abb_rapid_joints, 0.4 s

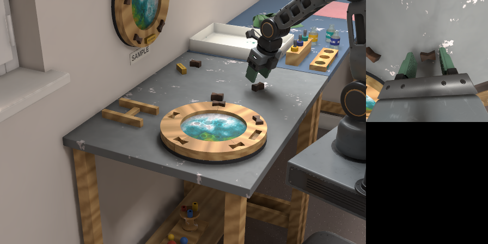R joints 8 7 124 0 30 1, 470 -54 54, 33 -4 -94, -15 -99 0, 52. Torso joints 374. Base. Camera -475 1318 749, 60 -64 -47, -73 -68 -1
MoveAbsJ [7.5,6.8,124.1,-0.1,29.8,1.0], vmax, fine, tool0;
g_MoveTo 51.8;
Set_torso [373.9];
Set_base [0.0,0.0,0.0];

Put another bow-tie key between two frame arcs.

MoveAbsJ [7.1,7.8,124.4,-1.5,28.7,3.1], vmax, fine, tool0;
